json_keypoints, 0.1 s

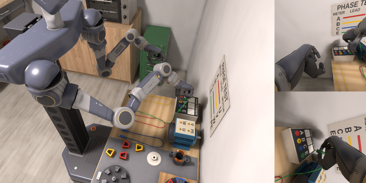R 619 84 976, 30 -39 -87, 84 55 4, 0, tips 18 36 106, 19 57 107, 6 45 63, -10 43 56, -22 42 51. L 437 278 1031, 36 -40 -84, -91 -34 -23, 9, tips 18 -30 107, 18 -65 108, 7 -43 74, -10 -40 66, -22 -39 60. Base. Camera 498 -592 1743, -14 66 -74, 97 23 1
{"right": {"points": [583.6, 130.5, 1080.7, 610.8, 78.6, 975.5, 627.9, 89.8, 976.4], "thumb": [18.5, 35.5, 105.6], "index": [18.6, 56.7, 107.3], "middle": [6.3, 45.3, 62.8], "ring": [-10.0, 42.7, 55.7], "little": [-21.9, 42.0, 50.5]}, "left": {"points": [393.5, 326.1, 1131.7, 423.5, 273.2, 1027.3, 449.8, 282.9, 1033.9], "thumb": [17.5, -30.0, 106.9], "index": [18.1, -64.6, 108.2], "middle": [6.5, -43.1, 74.2], "ring": [-9.8, -40.3, 65.8], "little": [-21.7, -38.6, 59.9]}, "base": [0.0, 0.0, 0.000]}

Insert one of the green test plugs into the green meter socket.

{"right": {"points": [559.4, 142.7, 1063.4, 605.2, 74.3, 975.6, 621.0, 86.5, 976.5], "thumb": [20.5, 56.3, 92.5], "index": [22.6, 37.6, 95.2], "middle": [6.3, 44.6, 62.5], "ring": [-10.1, 42.9, 55.4], "little": [-21.4, 41.6, 50.9]}, "left": {"points": [393.5, 326.3, 1131.6, 423.4, 273.3, 1027.1, 450.1, 283.2, 1033.8], "thumb": [17.5, -30.1, 106.9], "middle": [6.6, -43.1, 74.3], "ring": [-9.9, -40.4, 65.1], "little": [-21.5, -38.6, 59.9]}}
